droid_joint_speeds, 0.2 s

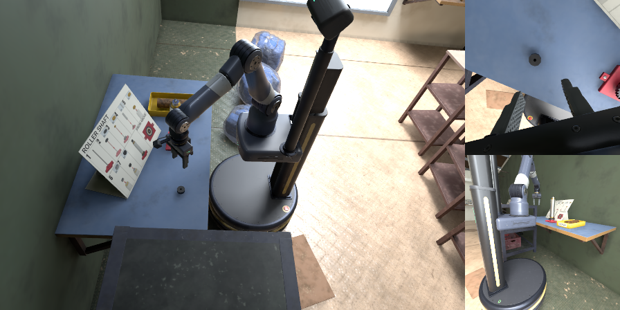R joints -39 38 73 0 70 -1, 448 315 918, -1 -1 -100, 65 -76 0, 56. Torso joints 428. Base. Camera 402 1119 1938, -13 -63 -77, -99 7 11

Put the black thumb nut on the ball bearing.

[-0.13, 0.41, 0.08, -0.05, -0.50, 0.04, 0.49, 0.000, 0.000, 0.000, 0.00]
